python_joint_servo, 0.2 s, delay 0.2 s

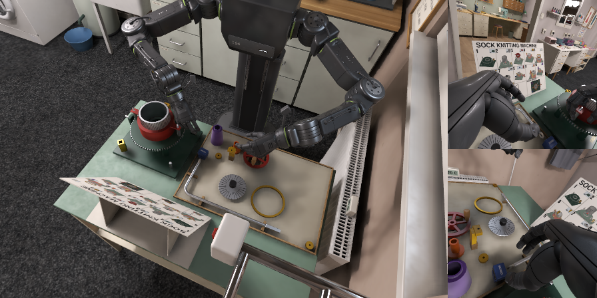R joints 69 49 -75 110 79 -52 27, 495 -76 190, -20 27 -94, 80 60 0, 38, tips 13 14 104, 20 65 105, 5 64 105, -8 34 56, -18 33 50. L joints 66 55 -65 94 118 -46 20, 551 129 280, -28 -76 -58, -94 34 1, 25, tips 13 -13 104, 13 -65 105, 6 -36 62, -8 -34 56, -18 -33 50. Torso joints 688. Base. Camera 1046 237 981, -52 -18 -83, -38 92 4
right.servo_j([1.200, 0.859, -1.312, 1.915, 1.370, -0.906, 0.478])
right.gripper.move(0.038)
right.move_thumb(0.013, 0.014, 0.104)
right.move_index(0.020, 0.065, 0.105)
right.move_middle(0.005, 0.064, 0.105)
right.move_ring(-0.008, 0.034, 0.056)
right.move_little(-0.018, 0.033, 0.050)
left.servo_j([1.160, 0.967, -1.137, 1.646, 2.056, -0.796, 0.347])
left.gripper.move(0.025)
left.move_thumb(0.013, -0.013, 0.104)
left.move_index(0.013, -0.065, 0.105)
left.move_middle(0.006, -0.036, 0.062)
left.move_ring(-0.008, -0.034, 0.056)
left.move_little(-0.018, -0.033, 0.050)
torso.move(0.688)
base.move(0.000, 0.000, 0.000)

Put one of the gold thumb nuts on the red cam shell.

right.servo_j([1.137, 0.601, -1.435, 1.738, 1.249, -0.825, 0.358])
right.move_thumb(0.013, 0.015, 0.104)
left.servo_j([1.147, 0.977, -1.102, 1.591, 2.122, -0.863, 0.268])
left.move_index(0.013, -0.066, 0.105)
left.move_middle(0.006, -0.036, 0.063)
torso.move(0.689)
